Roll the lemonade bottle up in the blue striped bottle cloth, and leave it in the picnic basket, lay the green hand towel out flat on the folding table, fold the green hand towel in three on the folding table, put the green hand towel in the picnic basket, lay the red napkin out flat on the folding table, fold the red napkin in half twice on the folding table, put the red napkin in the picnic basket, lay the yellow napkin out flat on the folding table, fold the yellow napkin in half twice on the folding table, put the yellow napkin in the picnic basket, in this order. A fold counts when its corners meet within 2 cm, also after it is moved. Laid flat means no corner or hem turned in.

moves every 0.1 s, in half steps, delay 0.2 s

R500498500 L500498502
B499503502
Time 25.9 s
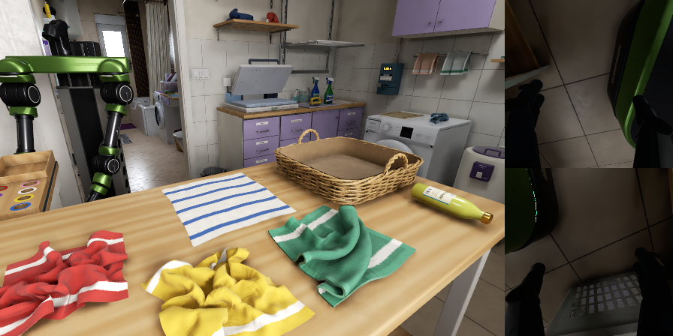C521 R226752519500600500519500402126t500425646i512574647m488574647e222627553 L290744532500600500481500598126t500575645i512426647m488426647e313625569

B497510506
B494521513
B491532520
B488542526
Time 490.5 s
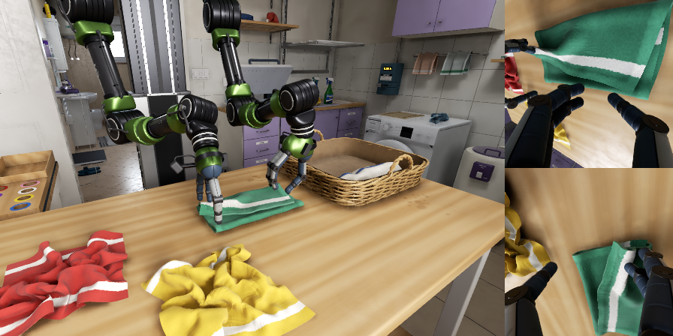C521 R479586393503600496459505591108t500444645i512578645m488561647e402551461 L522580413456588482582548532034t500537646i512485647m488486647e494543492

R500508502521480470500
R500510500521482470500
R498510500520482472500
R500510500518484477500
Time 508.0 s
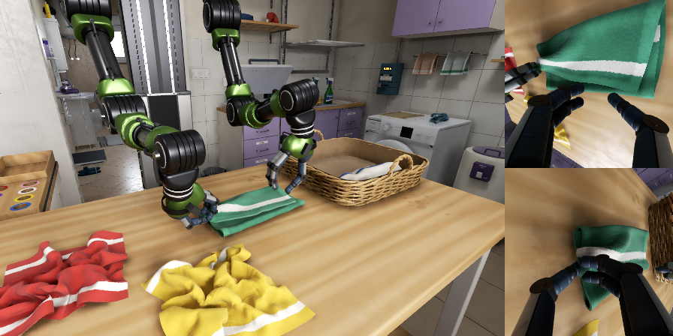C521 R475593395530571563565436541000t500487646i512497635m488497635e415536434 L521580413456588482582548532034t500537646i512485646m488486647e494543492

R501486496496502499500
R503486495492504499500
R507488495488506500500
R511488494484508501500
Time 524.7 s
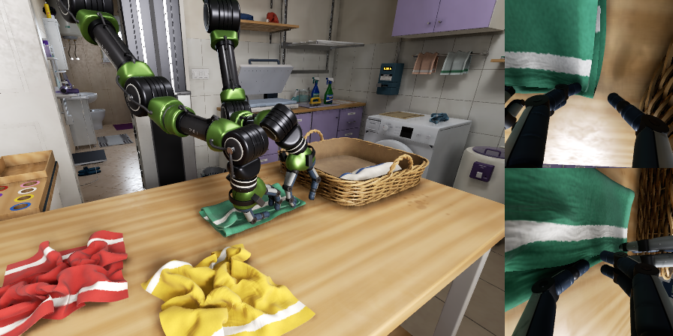C521 R514596403544573552561433543015t500492644i512524647m488524647e433524434 L540595421507599487587500550050t500537646i512481648m488459646e487548499

hold
hold
hold
hold
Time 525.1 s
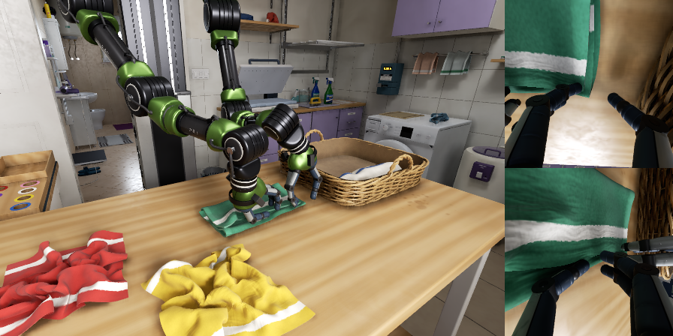C521 R514596403544573552561433543015t500492644i512524647m488524647e433524434 L541595422508599487587500550049t500537646i512482647m488459646e488548500

R496496503 L500494502
R496488503 L500490502
R496484503 L500486500
R498482502 L498484500
R498482500 L496484501
R496482501 L496486501
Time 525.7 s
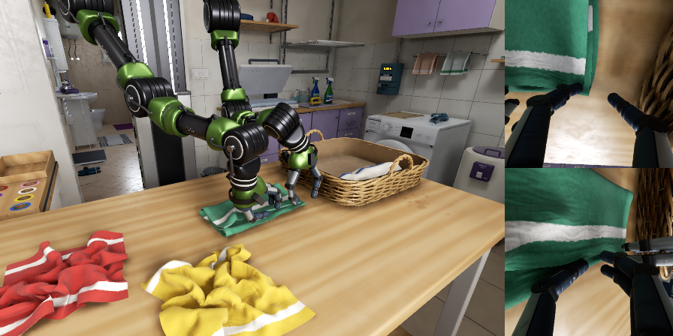C521 R514595403544573552561433543017t500490645i512524647m488524647e433525435 L541594422508599487586500550048t500537646i512483647m488459646e488548500

R491482497 L492488499
R487482492 L487490496
R477484482 L476492490
R469486473 L467492485
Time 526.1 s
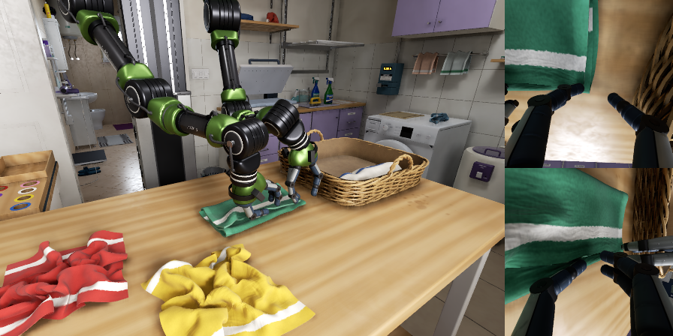C521 R514592403544573552561433543019t500488645i512524647m488524647e432525435 L541592422508599487587500550048t500537646i512485647m488459646e488548500

R467488471 L467494485
R472492476 L472496488
R481494485 L481498493
R489498494
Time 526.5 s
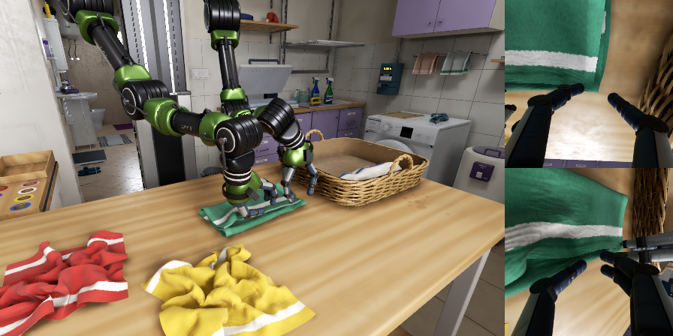C521 R510590399544573552561433543019t500488645i512524647m488524647e430526434 L537591420508599487587500550048t500537646i512485647m488459646e487548499

R496500499 L494500499
R498504500 L496502501
R498506502 L498504500
R496508501 L498506500
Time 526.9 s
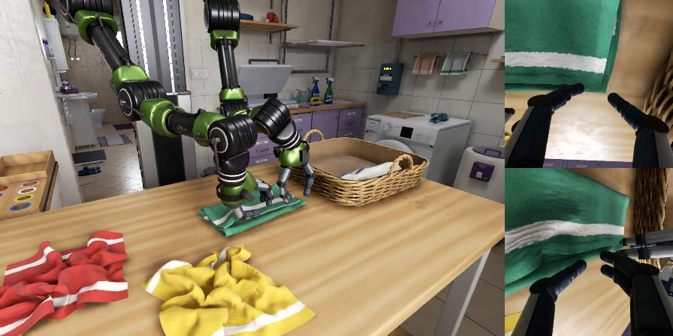C521 R508590397544573552561433543019t500488645i512524647m488524647e429527433 L535591419508599487587500550048t500537646i512485647m488459646e486548498

R496508501 L498506500
R496510501 L498508502
R498514502 L496510503
R498518502 L496512503
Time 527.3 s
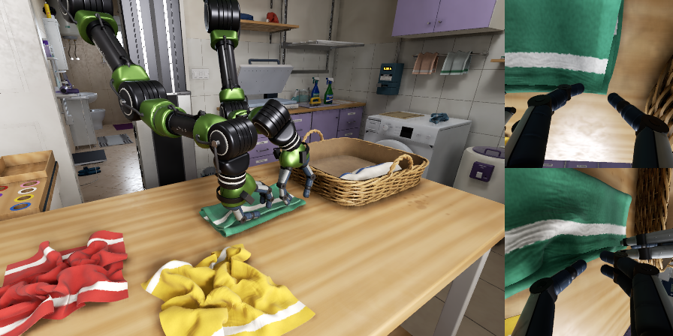C521 R508591397544573552561433543019t500488645i512524647m488524647e429527433 L535592418508599487587500550048t500537646i512485647m488459646e486548498

R498520502 L498512502
R498520502 L498512500
R498516502
L498504500
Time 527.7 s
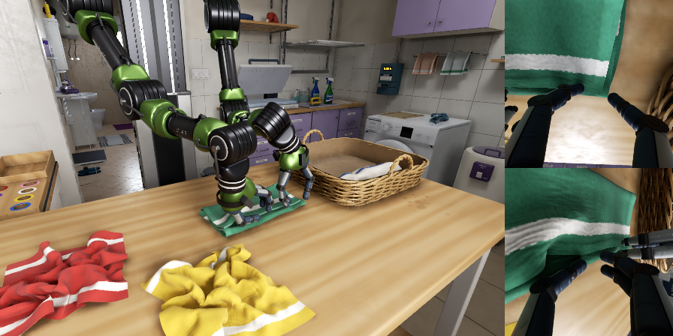C521 R508594397544573552561433543019t500488645i512524647m488524647e430526433 L534593418508599487587500550048t500537646i512485647m488459646e486548498

hold
hold
hold
hold
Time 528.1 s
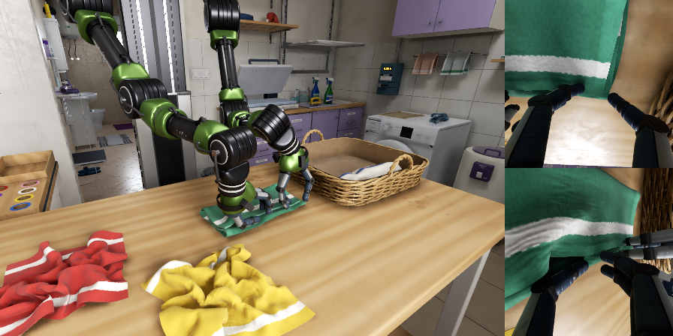C521 R508595397544573552561433543016t500491644i512524647m488524647e430525432 L534595418508599487587500550047t500537646i512485646m488459646e486548498

L500494502
L500488502
L500484502
L500484500
L500486502
L503490504
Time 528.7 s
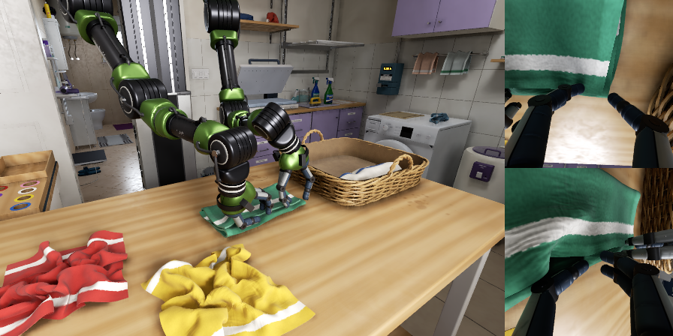C521 R508595397544573552561433543016t500491644i512524647m488524647e430525432 L535593419508599487587500550047t500537646i512485647m488459646e486548498

L505492507
L505496505
hold
hold
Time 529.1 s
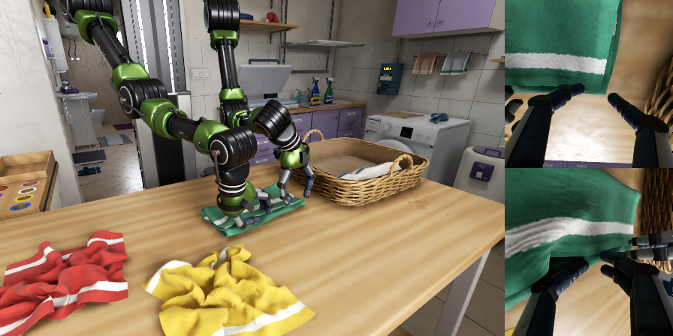C521 R508595397544573552561433543016t500491644i512524647m488524647e430525432 L535592419508599487587500550047t500537646i512485647m488459646e486548498

R498498502
hold
hold
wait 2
L510498509
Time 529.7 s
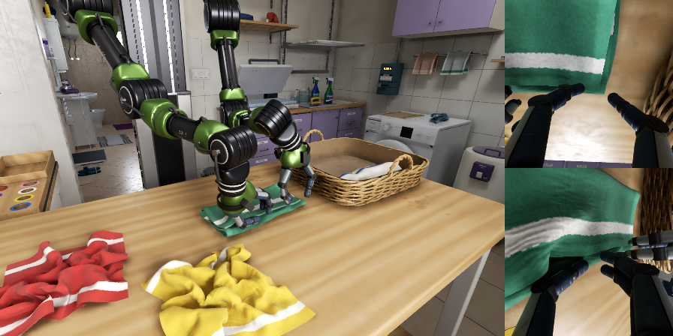C521 R508595397544573552561433543017t500491644i512524647m488524647e430525432 L536592419508599487587500550047t500537646i512485647m488459646e486548498

L521498515
L530498521
L532496521
L523496516
hold
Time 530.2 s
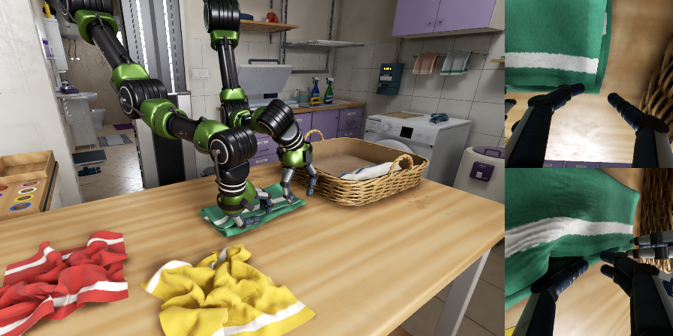C521 R508595397544573552561433543017t500491644i512524647m488524647e430525432 L538591421508599487587500550047t500537646i512485647m488459646e487548499

hold
L500500502
hold
hold
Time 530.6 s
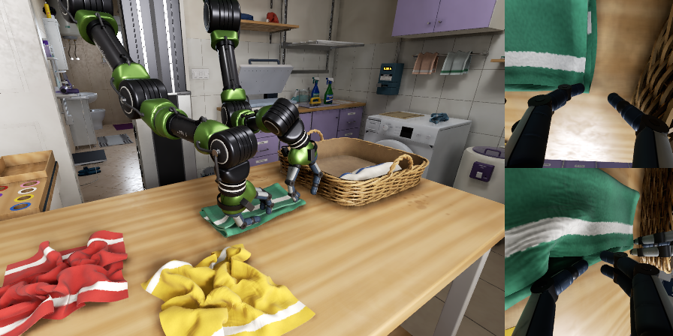C521 R508595397544573552561433543017t500490644i512524647m488524647e430525432 L541591422508599487587500550047t500537646i512485647m488459646e488548500

hold
Lt500491500i500489500m500491500
Lt500486500i500485501
Lt500487500i500483502m500493500
Li500482501
Li500483500
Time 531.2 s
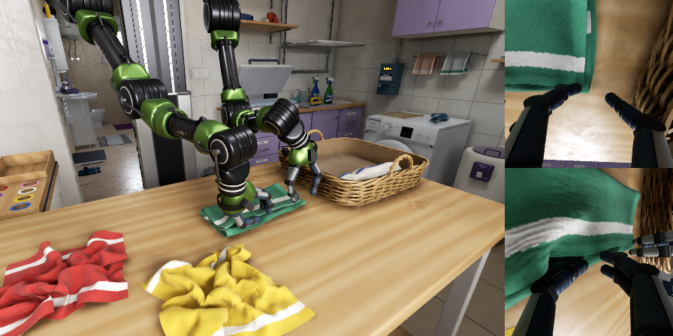C521 R508595397544573552561433543017t500490644i512524647m488524647e430525432 L541591422508599487587500550047t500530646i512478647m488454647e488548500

Li500484499
Li500488498
hold
hold
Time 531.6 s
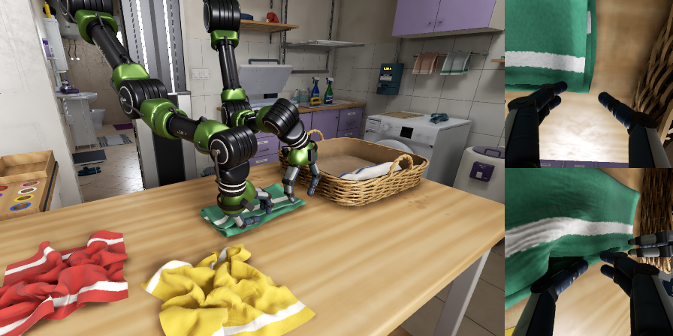C521 R508595397544573552561433543017t500490644i512524647m488524647e430525432 L541591422508599487587500550051t500523646i512458648m488451647e488548500

L498502500
L498504500
L496508501
L496508501
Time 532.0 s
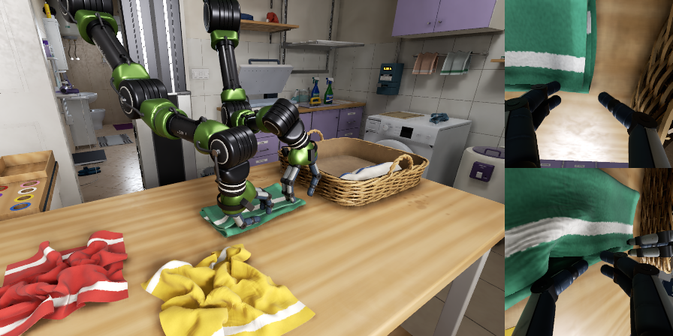C521 R508595397544573552561433543017t500490644i512524647m488524647e430525432 L541591422508599487587500550054t500522646i512451646m488451647e488548500

L496510501
L496508501
L496508501
L496508501
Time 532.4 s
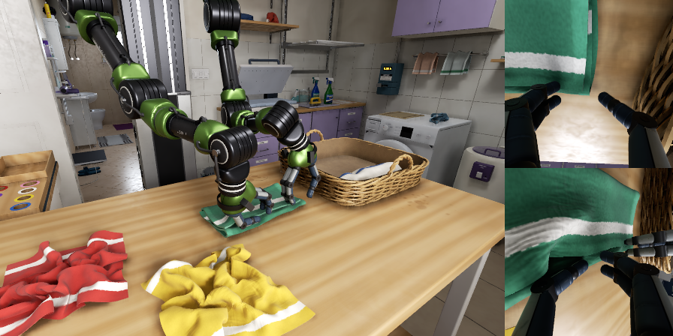C521 R508595397544573552561433543017t500490644i512524647m488524647e430525432 L541593422508599487587500550054t500522646i512451646m488451647e487548500

hold
hold
hold
hold
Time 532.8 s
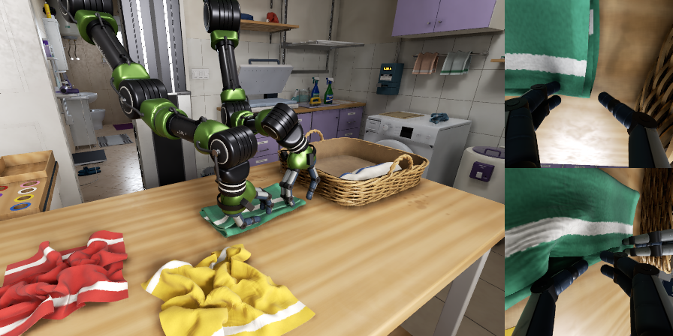C521 R508595397544573552561433543017t500490644i512524647m488524647e430525432 L540594422508599487587500550054t500522646i512451646m488451647e487548500

L498500502i500518500
hold
Li500517500
hold
hold
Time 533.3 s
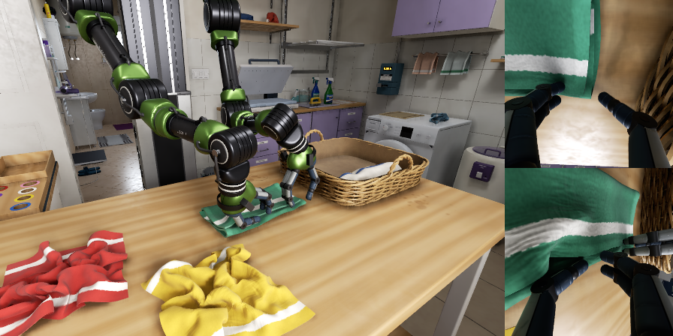C521 R508595397544573552561433543017t500490644i512524647m488524647e430525432 L540594422508599487587500550049t500522646i512461646m488451647e487548500

hold
Li500503500
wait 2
R498494502 L498492500
R498486502 L498484500
R496476503 L498474500
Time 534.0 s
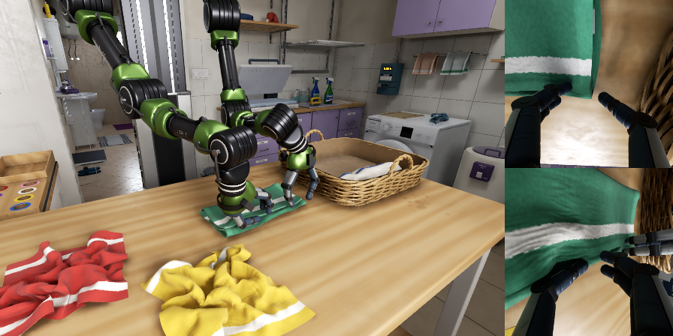C521 R508595397544573552561433543017t500490644i512524647m488524647e430525432 L540594422508599487587500550046t500522646i512468647m488451647e487548500

R496466503 L498466502
R496450503 L498452502
R498434500 L498434502
R498410500 L498410500
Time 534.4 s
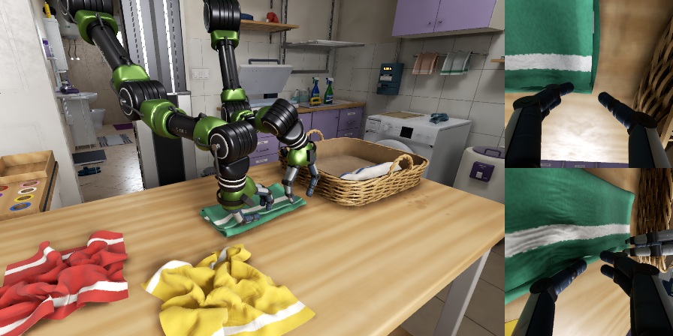C521 R508592397544573552561433543019t500488645i512524647m488524647e429526433 L540591422508599487587500550045t500522646i512470647m488451647e487548500

R498398502 L498396500
R498416502 L498416500
L498450502
hold
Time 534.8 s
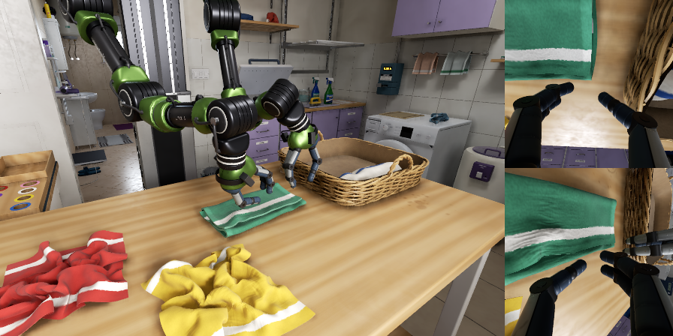C521 R508578397544573551561433543019t500488645i512524647m488524647e429527433 L540577422508599486587500550045t500522646i512470647m488451647e488547498

R498492502
hold
hold
hold
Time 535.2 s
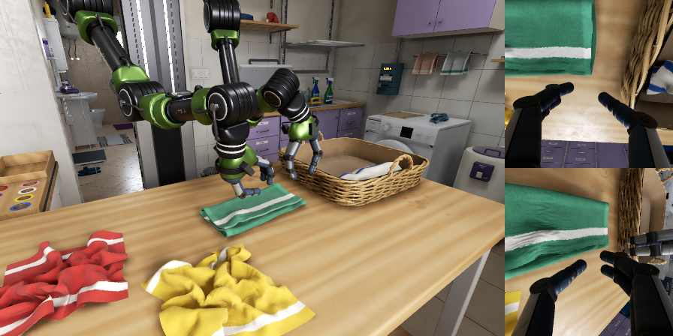C521 R508574397544573552561433543019t500488645i512524647m488524647e429527433 L540573422508599487587500550045t500522646i512470647m488451647e489547497

R494498501 L496498501 B500501500
R491498497 L491498497 B500503500
R487500494 L487498494 B500506500
R483500493 L483500493 B500508500
R478500491 L480500491 B500511500
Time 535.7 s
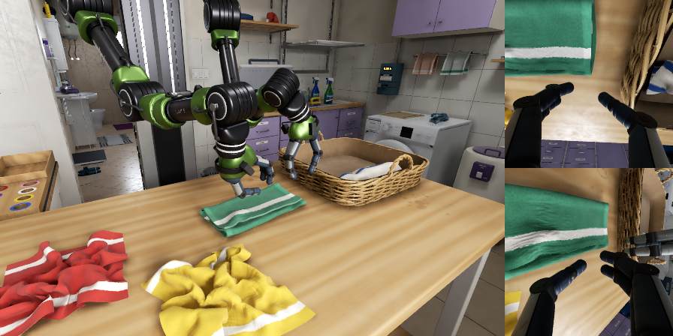C521 R508574397544573552561433543019t500488645i512524647m488524647e429527433 L540573422508599487587500550045t500522646i512470647m488451647e489546497

R474498488 L474500488 B500512500
R471498485 L469498485 B500514500
R467498483 L467498483 B500515500
R465498482 L465498482 B500516500
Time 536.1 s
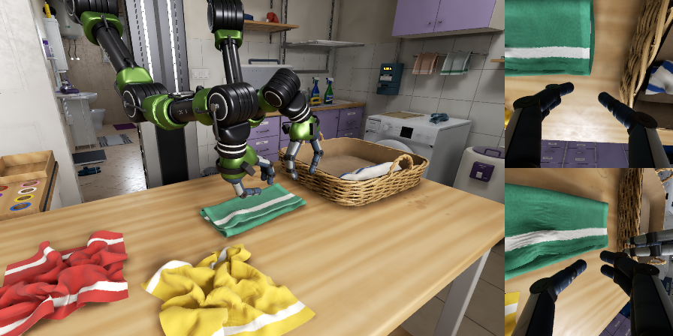C521 R508574398544573552561433543019t500488645i512524647m488524647e431528435 L541573423508599487587500550045t500522646i512470647m488451647e492546498

R463498482 L463498482 B500515500
R463498482 L463498482 B500515500
R460498480 L462498480 B500516500
R463498482 L464498480 B500515500
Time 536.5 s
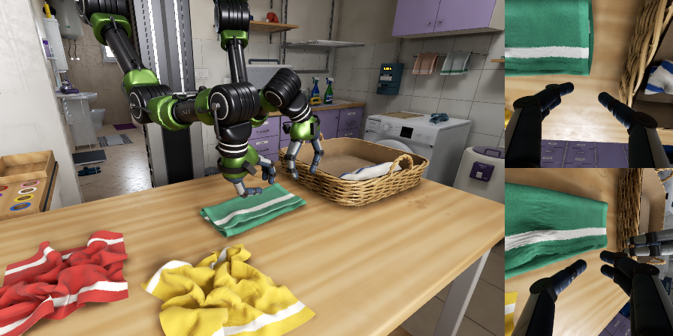C521 R509574398544573552561433543019t500488645i512524647m488524647e434530438 L542573423508599487587500550045t500522646i512470647m488451647e496546500

R467498483 L467498483 B500514500
R469500485 L469498485 B500512500
R471498486 L471498486 B500511500
R476498488 L476500488 B500509500
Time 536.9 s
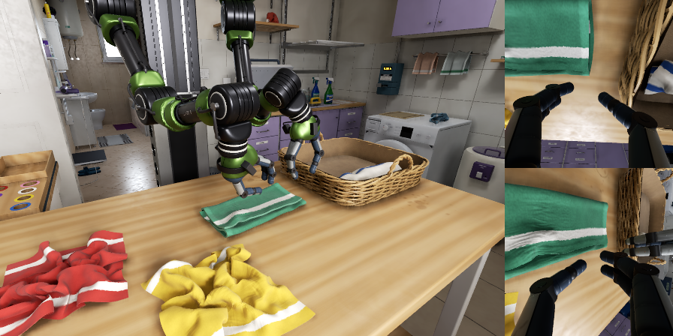C521 R509574398544573552561433543019t500488645i512524647m488524647e436531440 L541573423508599487587500550045t500522646i512470647m488451647e500545501

R480498491 L480500491 B500506500
R485500494 L487498494 B500504500
L491498497
hold
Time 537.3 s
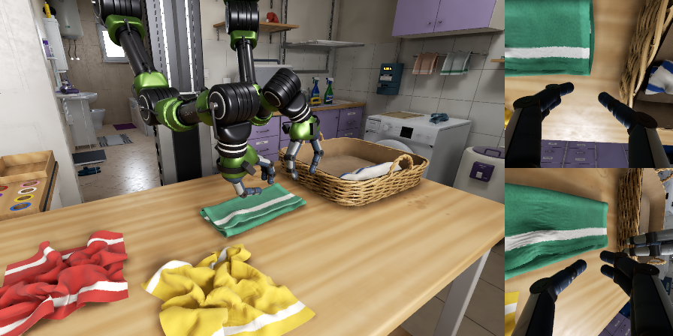C521 R508574398544573552561433543019t500488645i512524647m488524647e438532441 L541573423508599487587500550045t500522646i512470647m488451647e502545502

R498498502
hold
L498498502
hold
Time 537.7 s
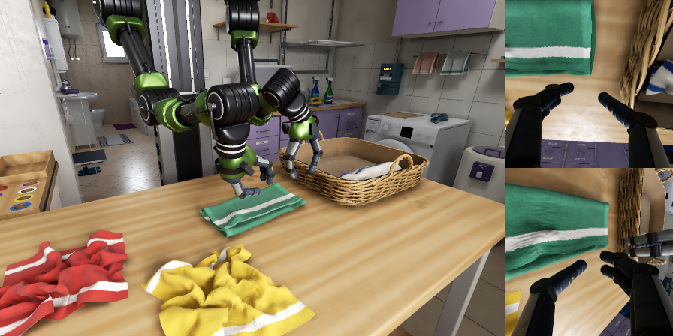C521 R508574397544573552561433543019t500488645i512524647m488524647e438532441 L541573422508599487587500550045t500522646i512470647m488451647e502544502

hold
R491498497490490500500t500485500i500502500m500502500 L498498502502512502500t500506500i500503500m500509500
R482498491480480499500t500484500 L498500502506526501500m500512500
R476498488469472497500i500502500m500502500 L498500502509536503500m500512500
R473496486465470498500 L498500502511540502500m500512500
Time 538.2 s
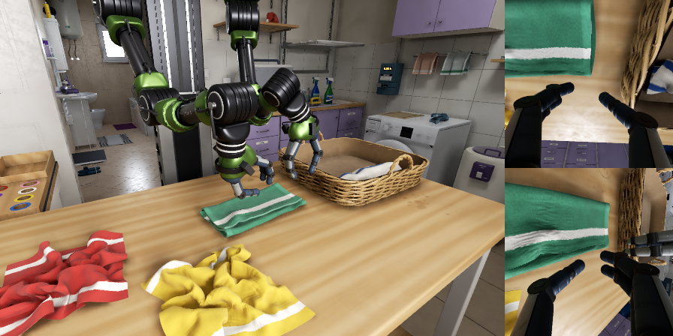C521 R507574397543574551560434545026t500481646i512525647m488525647e438532442 L540573422507599487588500548045t500525646i512471647m488455647e502545502

R474496488465468498500 L498500500511542502500m500512500
R476496488465468498500 L498500500511542502500t500494498i500505499m500503499
R478498487465468498500 L498500500509542505500t500499500i500501500m500502500
R478498487465470498500 L498500500509542505500t500501500m500503500
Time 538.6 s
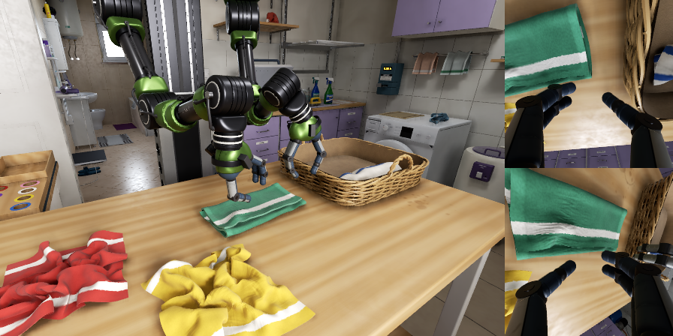C521 R503574395536582544550443566037t500472645i512527647m488527647e436535445 L540574422503600492596499528040t500528646i512473647m488469647e502545502

R478498489463470498500 L496500501509542503500t500503501i500498501
R480498491463468498500 L496500499511542502500i500498500
R481500493465468498500 L496500499511542502500i500499500m500502500
R483500493465468498500 L496502499511542502500
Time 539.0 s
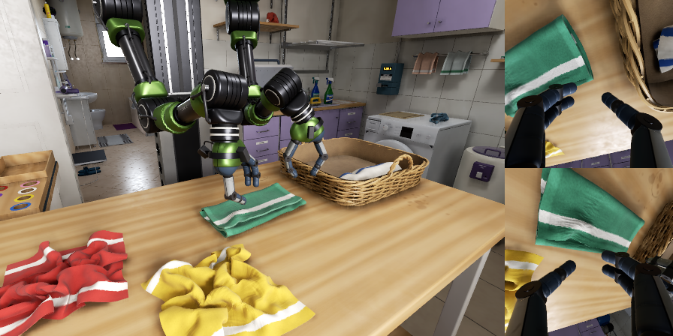C521 R500574392531589533537457583037t500472645i512527647m488527647e433539449 L540574422500600497600500505038t500528645i512474647m488472646e502545503

R485500494467468497500 L496502499509542503500
R485500494469466499500 L494502501509542505500
R487500494478462504500 L494502499507542505500
R489504494487458508500 L494504499505542507500
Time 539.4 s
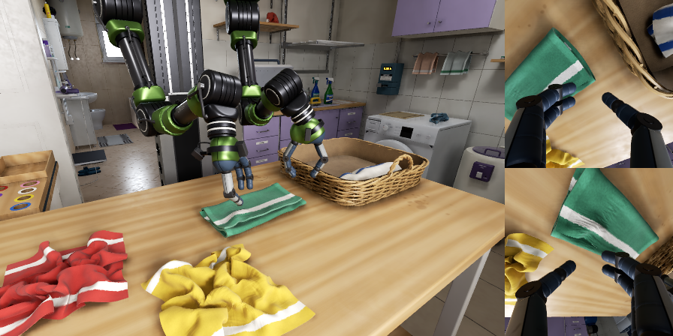C521 R497574390527594521520474594037t500472645i512527647m488527647e429543455 L539574422498600503598502482038t500528646i512473647m488473646e503545503

R490506491492456512500 L494508499503544508500
R490508491496456513500 L496510499502544510500
R490510491496456513500 L494512499504542510500
R491512493496456513500 L494512499504542510500
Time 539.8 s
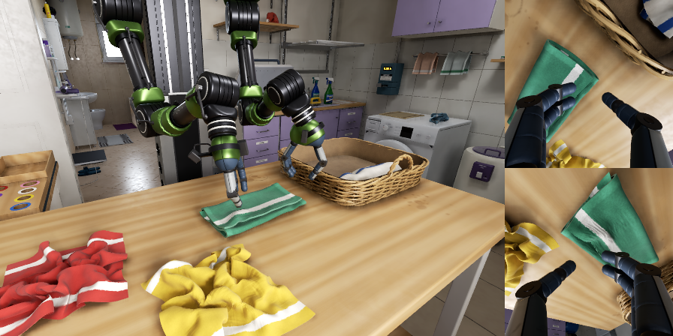C521 R495575389519597518499482598037t500472645i512527647m488527647e428544456 L538575422495600507591507459038t500528646i512473647m488473646e503546504

R493514495496456513500 L492514499503542508500
R493514497496456513500 L492516499503542508500
R493516497496456513500 L491516497501542508500
R495518497496454513500 L491518497502542510500
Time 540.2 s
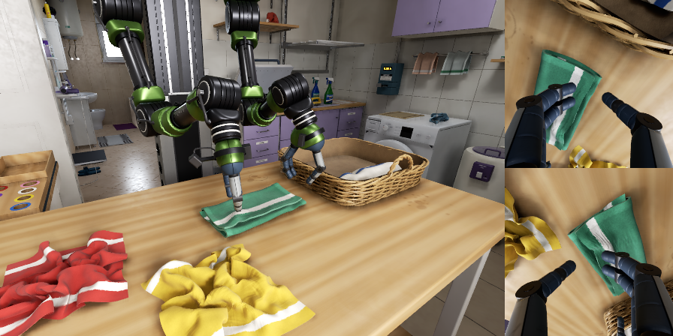C521 R494578388507598520477482596037t500472645i512527647m488527647e429543455 L537578421492599510579512440038t500528646i512473647m488473646e504546505

R495520497496454513500 L491518497502542510500
R498518498496456513500 L491518497504540510500
R498512500497468509500 L494514499503530506500
R498506500
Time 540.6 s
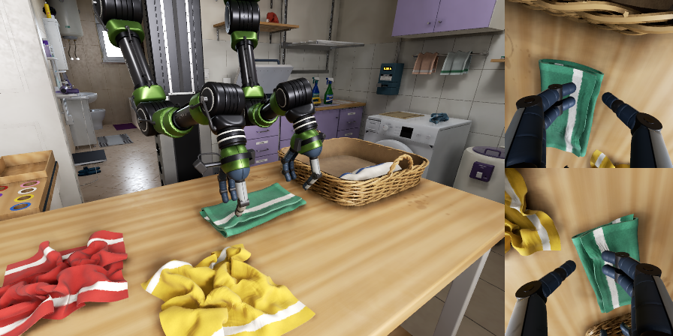C521 R493581387495598518455482587037t500472645i512527647m488527647e430542454 L536581421490599514562517423038t500528646i512473647m488473646e505546506

R498502502498494502500
hold
hold
hold
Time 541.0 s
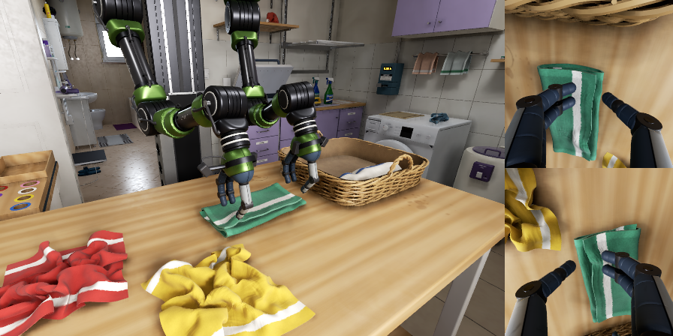C521 R493582387490598516446481582037t500472645i512527647m488527647e430542454 L535582420490598516554519418038t500528646i512473647m488473646e505546506

R498512502t500498500i500502500m500502500 L498512500t500502500i500498500m500498500
R496526503 L498524500498500500500
R496538503i500502500m500502500 L498536500
R496540503498500498500 L498540500
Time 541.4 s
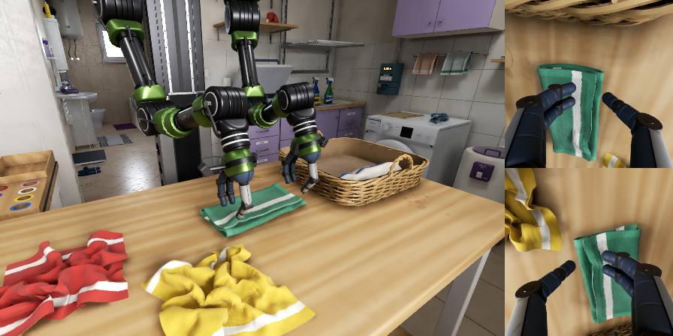C521 R493583387490598516447481582039t500471646i512527647m488527647e430542454 L535583420490598516554519418039t500529646i512473647m488472646e505546506

R496542503 L500542500498500498500
R496540503 L500540500
R496530503 L500530502
L498516502
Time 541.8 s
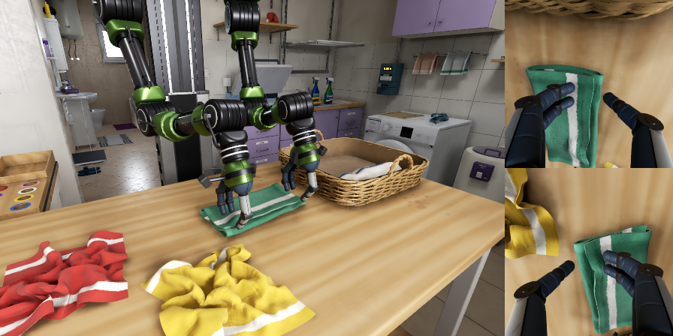C521 R492589387490598515447482583041t500470646i512529647m488529647e429543455 L535590420490598515554518418041t500530646i512471647m488471646e505547507

L498506502
hold
hold
hold
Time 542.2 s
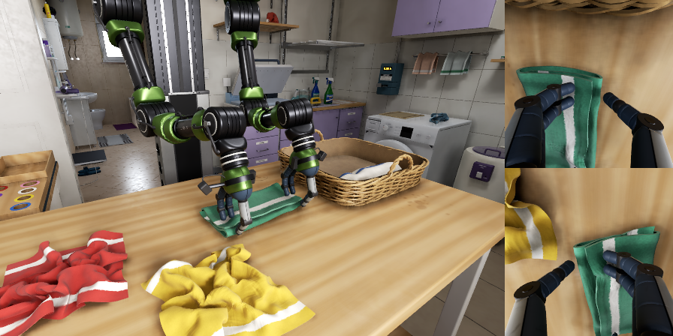C521 R492593387490598515446482583041t500470646i512529647m488529647e428544456 L535593420490598515554518417042t500530646i512471647m488471646e504547508

hold
R498500502 L498500502
R498502502 L498502502
R498506502 L498506502
R498506502 L500508502
R500508502 L500508502
R500508502 L500508502
R500508502 L498508502
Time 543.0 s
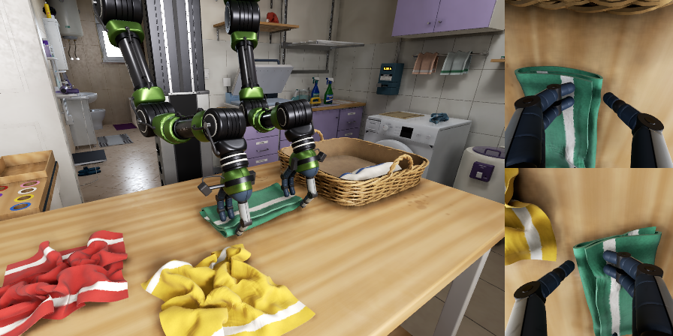C521 R492593387490598515446482583041t500470646i512529647m488529647e428544456 L535593420491598515554518417042t500530646i512471647m488471646e504547508

R498508502 L498508502
R498508502 L498508502
R498508502 L498508502
R498508500 L498508500
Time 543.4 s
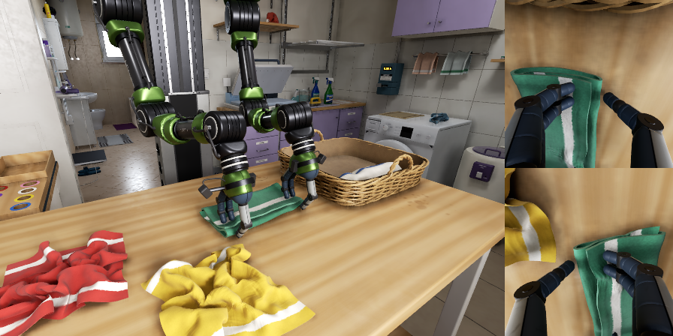C521 R492595387490598515446482583041t500470646i512529647m488529647e428544456 L535595420491598515554518417042t500530646i512471647m488471646e504547508

R498508500 L498508500
R498508500 L498508500i500499500
R498498502 L498498502
hold
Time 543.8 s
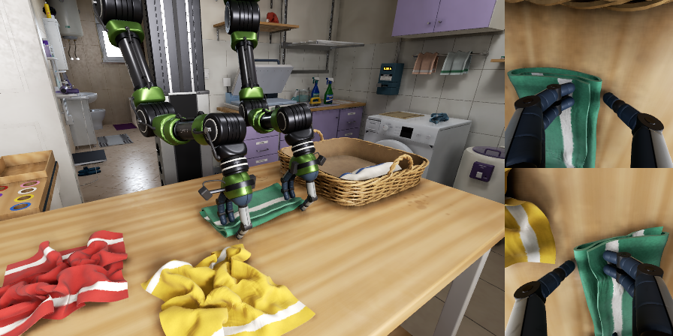C521 R492596387490598515446482583041t500471645i512529647m488529647e428544456 L535596420491598515554517417041t500529645i512472647m488471646e504547508

Rt500498501 Lt500501500
Lt500501500
hold
Rt500498500
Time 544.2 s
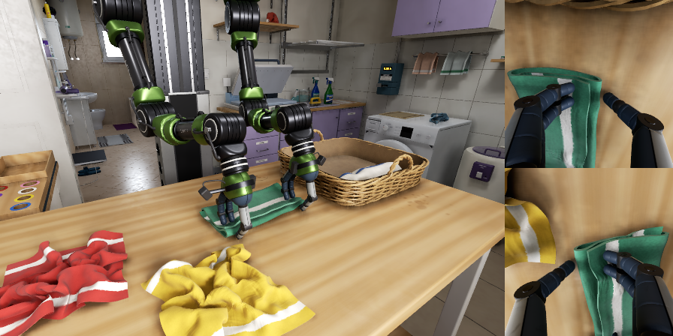C521 R492596387490598515446482583041t500471645i512529647m488529647e428544456 L535596420491598515554518417041t500530645i512471646m488471646e504547508

hold
R498502502 L498502500m500500501
R498504502 L498504502
L498504502
L498504502
hold
R498504502 Lm500499500
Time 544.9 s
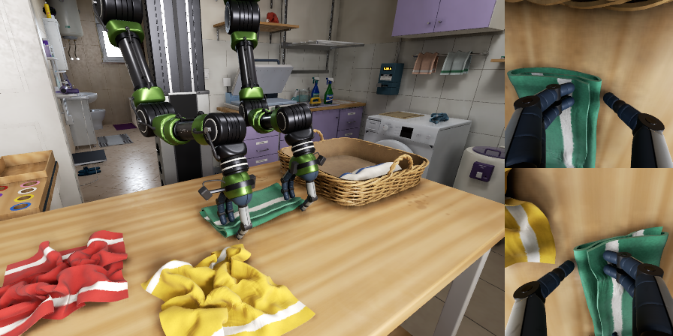C521 R492596387490598515446482583042t500470645i512529647m488529647e428544456 L535596420491598515554517417042t500530645i512471646m488471647e504547508

L498506502
hold
Li500499501
hold
Lt500501501
Lm500500499
Rt500499501
hold
R496506503t500504500i500495500m500495500 Lt500495500i500506499m500504500
R497506505502500502500t500505500 L497506507504500501500
R495504507505500503500t500505500i500495500m500495500 L495504507505500503500
R493504509507500503500t500505500i500495500m500495500 L493504509507500505500t500495500i500505500m500504500
